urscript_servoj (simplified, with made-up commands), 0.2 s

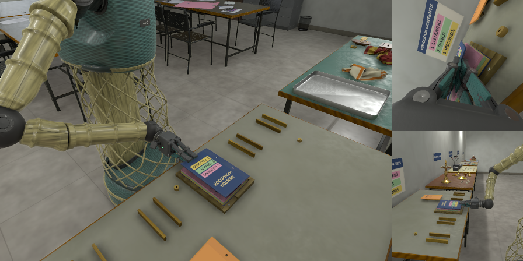R joints 35 58 88 120 -54 83 16, 614 -270 57, 99 -16 -3, -5 -12 -99, 2. Torso joints 749. Base. Camera 964 -765 653, -43 66 -61, 84 55 0
servoj([0.6169, 1.0045, 1.5391, 2.0863, -0.9391, 1.4500, 0.2801])
rq_move(251)
set_torso([0.749])
set_base([0.000, 0.000, 0.0000])

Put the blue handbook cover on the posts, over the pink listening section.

servoj([0.6157, 1.0031, 1.5375, 2.0839, -0.9424, 1.4513, 0.2824])
rq_move(255)
set_base([0.000, 0.000, -0.0002])
